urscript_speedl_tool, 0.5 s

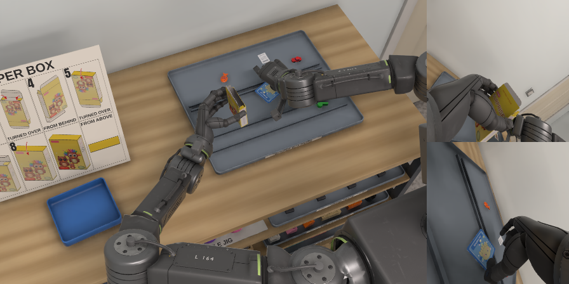R 191 1142 897, 19 89 40, -70 -16 70, 33, tips 13 8 93, 13 71 94, 5 37 63, -8 34 56, -18 33 50. L 82 1012 738, 88 -17 44, 45 4 -89, 55, tips 13 -6 104, 18 -74 106, 3 -74 105, -11 -74 102, -23 -71 92. Base. Camera 1182, 3 85 53, 100 -3 0

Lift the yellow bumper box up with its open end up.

speedl(in_tool([0.000, 0.000, 0.000, 0.00, 0.00, 0.00]), a=5) # right
rq_move(149) # right
set_thumb([0.000, 0.000, 0.000]) # right
set_index([0.000, 0.000, 0.000]) # right
set_middle([0.000, 0.000, 0.000]) # right
set_ring([0.000, 0.000, 0.000]) # right
set_little([0.000, 0.000, 0.000]) # right
speedl(in_tool([0.012, -0.001, 0.000, 0.01, 0.22, 0.01]), a=5) # left
rq_move(125) # left
set_thumb([0.000, 0.000, 0.000]) # left
set_index([0.000, 0.000, 0.000]) # left
set_middle([0.000, 0.000, 0.000]) # left
set_ring([0.000, 0.000, 0.000]) # left
set_little([0.000, 0.000, 0.000]) # left
set_base([0.000, 0.000, 0.000])
